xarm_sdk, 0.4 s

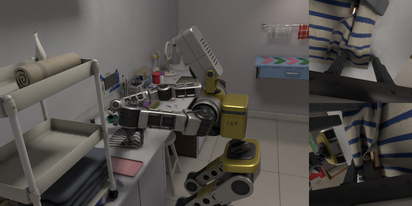R 424 20 785, -73 6 -68, 68 -5 -73, 14. L 412 121 784, 1 0 -100, -100 -8 -1, 60. Base. Camera -159 1219 1492, 35 -86 -37, -93 -36 -6
right.set_servo_cartesian([424.0, 19.7, 785.4, -133.1, -0.3, 85.6])
right.set_gripper_position(110)
left.set_servo_cartesian([412.5, 120.6, 784.4, -179.4, -0.1, -85.2])
left.set_gripper_position(462)
base.move(0.0, 0.0, 0.0)

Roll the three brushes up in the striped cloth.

right.set_servo_cartesian([423.9, 19.7, 785.9, -133.1, -0.3, 85.6])
right.set_gripper_position(60)
left.set_servo_cartesian([411.6, 120.3, 784.8, -179.7, -0.3, -85.3])
base.move(-0.1, 0.0, 0.0)
